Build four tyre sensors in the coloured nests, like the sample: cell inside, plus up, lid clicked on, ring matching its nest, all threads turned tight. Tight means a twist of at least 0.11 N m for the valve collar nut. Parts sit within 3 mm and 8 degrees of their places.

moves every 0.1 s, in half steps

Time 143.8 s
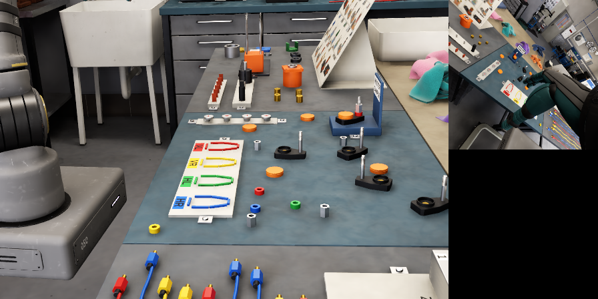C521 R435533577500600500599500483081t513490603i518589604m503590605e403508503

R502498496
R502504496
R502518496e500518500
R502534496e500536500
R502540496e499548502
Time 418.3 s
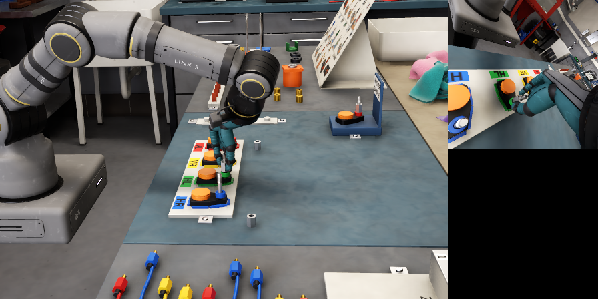C521 R494604509500600500453500588010t513523605i513554606m505537562e434541503

Rt500505500i501492499
Rt500504500i501494500
R500500500500498500500t500501500i500499500
Rt501507498i501494498m500500499
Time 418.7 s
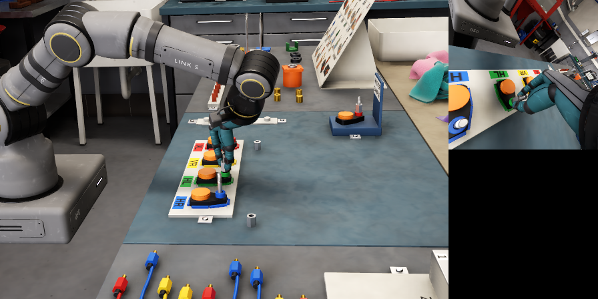C521 R494604509500600500453500588005t513526605i513550606m505537562e434541503

Rt501513495i502488494m500500497
R501500498500504500500t502516494i503485493
R501502498500522500500m500500497
R500504500500544500500t501516494i502485494m500500497
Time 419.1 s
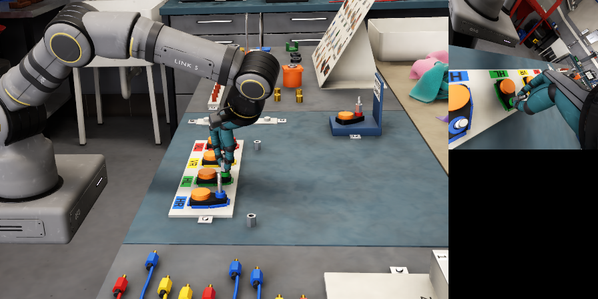C521 R494604509500600500455500589003t513528604i515549605m505537559e434540502

R500504500500576500500t501516495
R502502501500604500500m500500497
R503502499500622500500
R502502496500632500500
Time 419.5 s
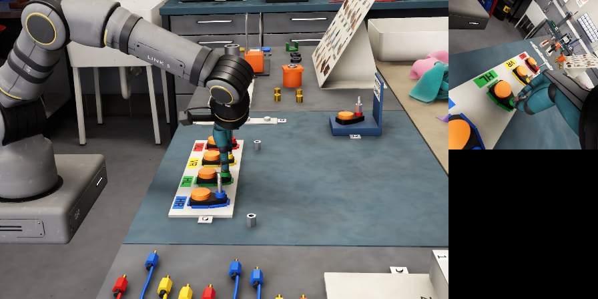C521 R494604509500600500507500600003t512527604i513548605m505537556e425532504

R502502496500634500500t503516494m500500498
R502502496500634500500
R502502496500634500500
R500502496500632500500m500501498
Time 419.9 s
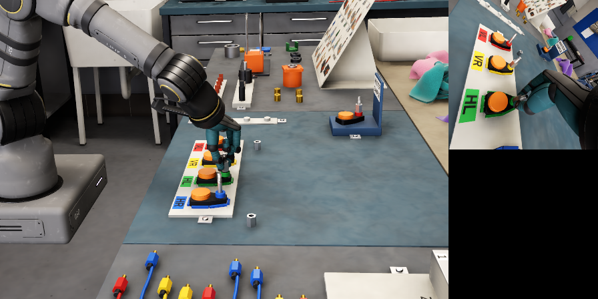C521 R494604509499600500576501565003t512528604i513548605m505537554e412522514

R499502497500624500500
R499502497498610499500
R499502497499590497500
R501502498499572497500
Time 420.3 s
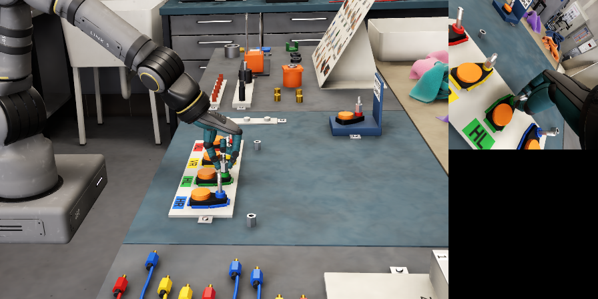C521 R494604509499600500600501502003t512528604i513549605m505538553e404518524

R500502500501558498500
R500502500500550500500
R500502500500548500500
R500502500499552502500
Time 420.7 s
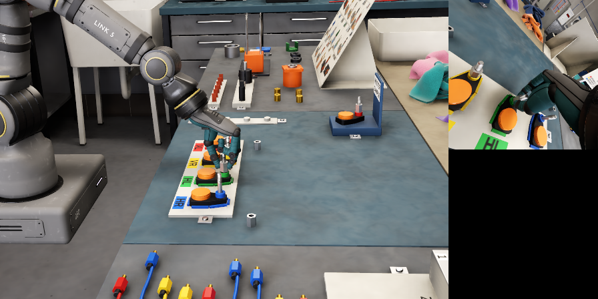C521 R494604509500600501595500470003t512528604i513549605m505538553e402517527

R500502500499568502500
R501502498497584501500
R502502496497604501500
R500502496496620500500
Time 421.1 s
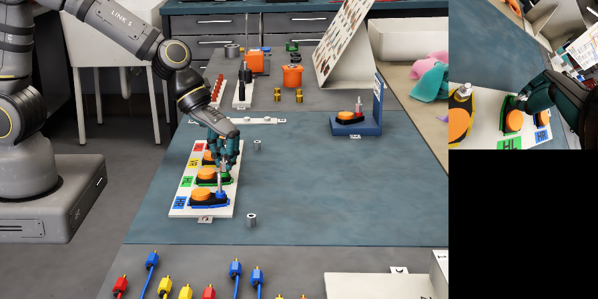C521 R494604509500600502572501431003t512529604i513549605m505538553e405518528

R499502497497630501500
R501502498496634503500
R500502500496634503500e602546496
R500502500498628504500
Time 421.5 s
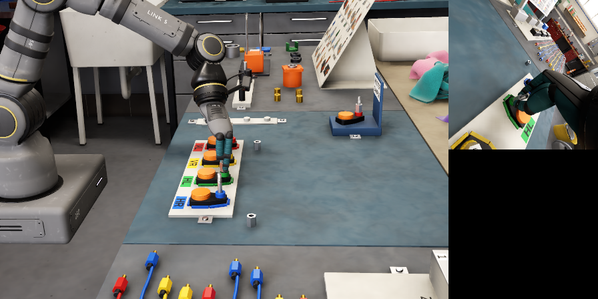C521 R494604509501600501503501400003t512528604i513549605m505538553e420523528

R498502499498608504500
R498502499499584502500
R500502500499550502500
R500502500499524502500
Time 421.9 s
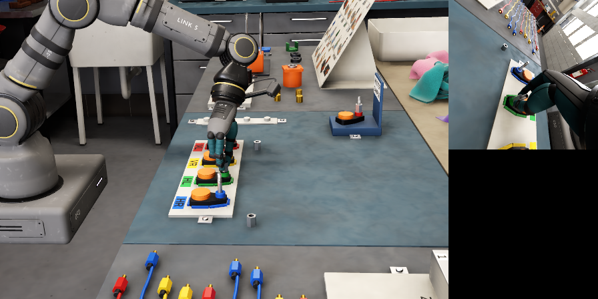C521 R494604509501600500451501413003t512528604i513549605m505538553e431530527

hold
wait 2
R500498500t501507498i501492497
Rt499500500i500499500
R500496500t500499500i500501500
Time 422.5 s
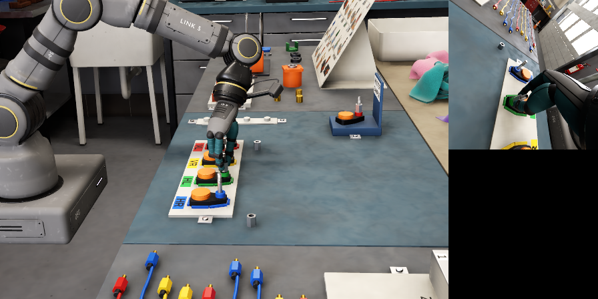C521 R494604509501600500448500415004t512527604i513550605m505538553e432530527

R500498500499492502500t500499500i500502500
R500498500499476502500t501499500i500502500
R500498500500452500500t501498500i500503500
R501498498500422500500t500495500i499506500m500499504
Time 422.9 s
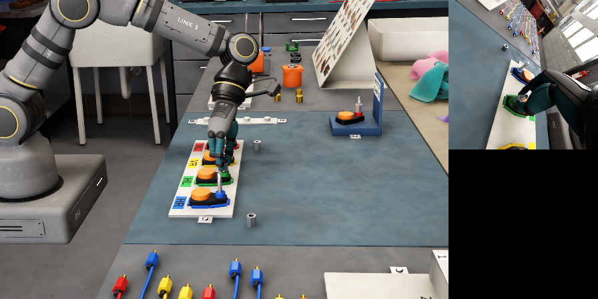C521 R494604509500600500459500409007t513525604i513552605m505538553e429529528

R501498498500398500500t500496500m500499503
R499498497500380500500m500499506
R501498498500372500500i500501500m500500504
R500500500500368500500m500500504
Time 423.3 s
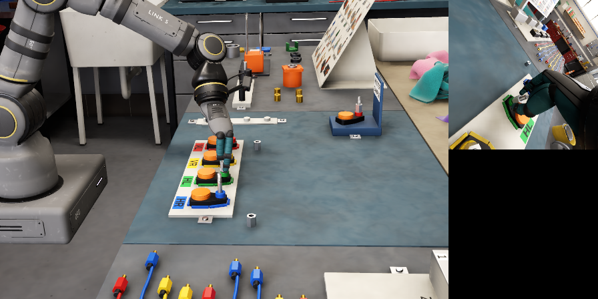C521 R494604509500600500523500403013t513522604i512558605m506537558e416521528

R500500500500370500500m500501503
R500500500500380500500m500500502
R501498498501394498500m500500502
R502498496501414498500
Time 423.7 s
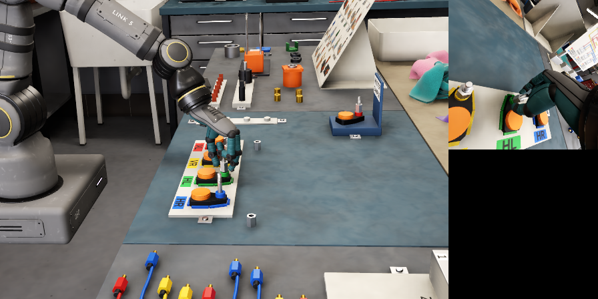C521 R494604509499600500582501443013t513522604i513558605m506537561e404518528

R502496496501430498500
R504498495501444498500
R504498497501448498500
R504500497500448500500
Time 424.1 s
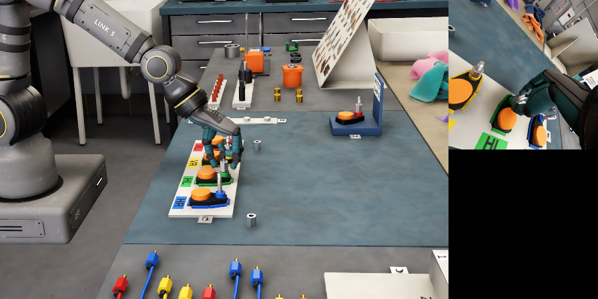C521 R494604509499600500597501477013t513522604i513558605m506537562e402518527

R503500499500444500500
R503500499500428500500
R502498501501410498500
R504498502501392498500
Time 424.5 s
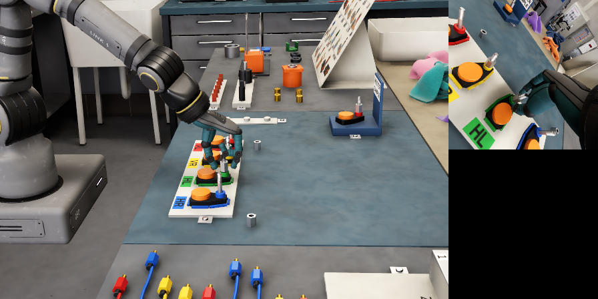C521 R494604509499600499599501516013t513521604i513558605m506537562e405518523

R504496502501378498500
R503498499501370498500e563536422
R501500498503366499500
R498500499502366501500
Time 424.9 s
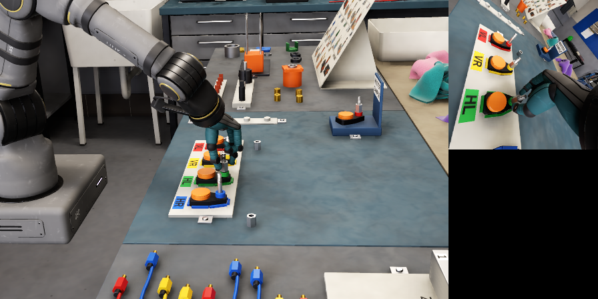C521 R494604509500600499562500579013t513521604i513558605m506537562e414523511

R498500499500366500500
R498502499500368500500
R498502499500374500500
R499502497499394502500
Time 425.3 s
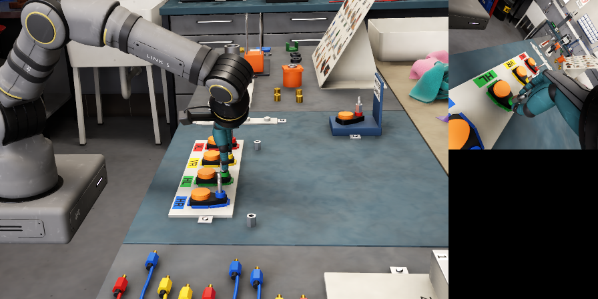C521 R494604509501600500488500599013t513521604i513558605m506537562e428535503

R500500500499418502500
R500500500499452502500
R500500500
hold
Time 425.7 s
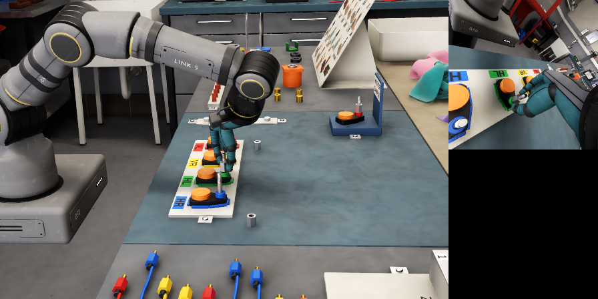C521 R494604509500600500453500588013t513521604i513558605m506537562e434541502

R500500500500498500500
R500500500
hold
hold
Rt500504500i500495500
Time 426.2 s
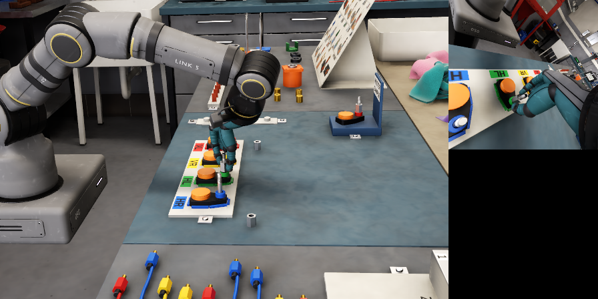C521 R494604509500600500452500588013t513521604i513558605m506537562e435541503

hold
Ri500495500
Rt500503500i501495500
Rt500503500i501495500
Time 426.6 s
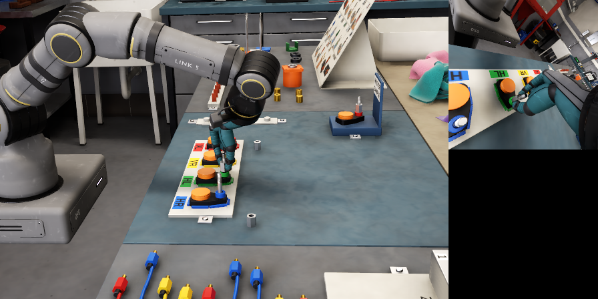C521 R494604509500600500452500588006t513525604i513552605m506537562e435541503

Ri501495500
Rt500501500i500497499
Rt501507498i501492497m500500499
Rt501513495i502486494m500500497
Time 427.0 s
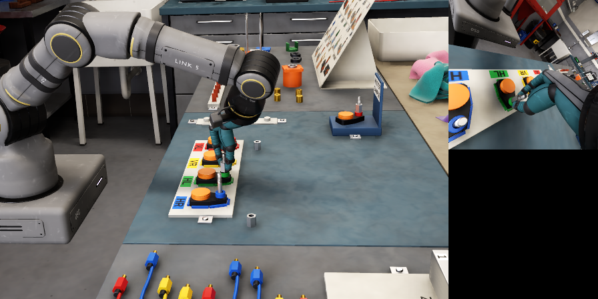C521 R494604509500600500452500588004t513526604i513549605m506537562e435541503

Rt502516495i503485494
R500502500500512500500m500500497
R500504500500532500500m500500497
R501504498500562500500i501485494
